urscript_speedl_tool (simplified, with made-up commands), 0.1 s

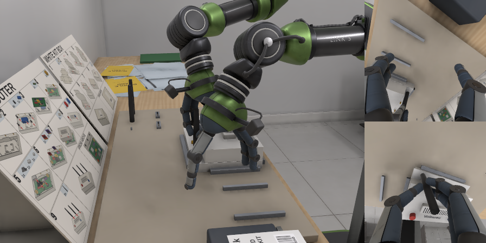R 31 322 732, -7 99 14, -52 -15 84, 4, tips 0 -11 145, 12 10 146, -12 10 146. L 70 327 557, 0 100 0, -85 0 -52, 122, tips 0 70 145, 12 -69 146, -12 -69 146. Base. Camera 435, -1 38 93, 100 1 0

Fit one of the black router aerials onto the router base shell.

right: speedl(in_tool([0.005, 0.005, 0.001, -0.02, -0.30, 2.04]), a=5)
right: rq_move(255)
right: set_thumb([0.000, 0.000, 0.000])
right: set_index([0.000, 0.000, 0.000])
right: set_middle([0.000, 0.000, 0.000])
left: speedl(in_tool([0.000, 0.000, 0.000, 0.00, 0.00, 0.00]), a=5)
left: rq_move(8)
left: set_thumb([0.000, 0.000, 0.000])
left: set_index([0.000, 0.000, 0.000])
left: set_middle([0.000, 0.000, 0.000])
set_base([0.000, 0.000, 0.00])
